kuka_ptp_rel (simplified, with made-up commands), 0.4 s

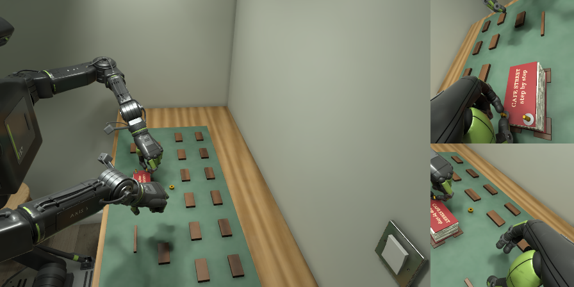R joints 113 67 -120 115 98 -38 22, 449 -202 942, -14 28 -95, 89 45 0, 44, tips 15 17 124, 24 76 125, 6 76 125, -10 40 66, -21 39 59. L joints 91 40 -103 112 72 -44 25, 452 47 880, 0 0 -100, -57 82 0, 2, tips 18 -34 107, 18 -59 109, 7 -44 67, -10 -41 60, -21 -40 54. Torso joints 376. Base. Camera 482 -882 1587, 19 82 -53, 98 -19 6

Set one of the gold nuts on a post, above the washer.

R: PTP_REL {A1 -4.60, A2 -17.50, A3 0.81, A4 -4.29, A5 -15.09, A6 3.18, A7 14.68}
R: GRIP(31.6)
R: SET_thumb({thumb_x 0.0, thumb_y 1.3, thumb_z -0.4})
R: SET_index({index_x 0.0, index_y -1.9, index_z 0.1})
R: SET_middle({middle_x 0.0, middle_y -2.9, middle_z 0.0})
R: SET_ring({ring_x 0.6, ring_y -0.3, ring_z 1.1})
L: PTP_REL {A1 2.08, A2 10.64, A3 2.13, A4 4.42, A5 4.84, A6 -2.25, A7 0.38}
L: GRIP(8.8)
L: SET_thumb({thumb_x -0.1, thumb_y 4.4, thumb_z 0.6})
L: SET_index({index_x -1.0, index_y -6.1, index_z 0.2})
L: SET_middle({middle_x 0.0, middle_y 1.0, middle_z 4.0})
L: SET_ring({ring_x 0.1, ring_y 1.1, ring_z 3.9})
L: SET_little({little_x -0.4, little_y 0.1, little_z 2.0})
